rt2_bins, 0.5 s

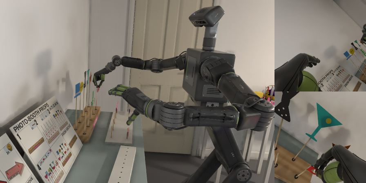R 624 -426 976, 8 0 -100, 99 -7 8, 0, tips 14 40 124, 24 51 125, 6 52 124, -10 43 55, -22 42 51. L 446 423 1107, 55 -56 -62, -43 44 -79, 96, tips 15 12 123, 21 -106 124, 4 -106 125, -13 -107 122, -28 -104 102. Base. Camera 452 1234 1371, -6 -97 -24, -100 5 8

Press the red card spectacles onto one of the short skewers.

0 128 129 116 128 128 128 255 128 128 128 128 128 128 128 128 128 128 128 128 128 128 128 128 128 128 128 128 128 0 128 128 128 128 128 128 128 128 128 128 128 128 128 128 128 128 128 128
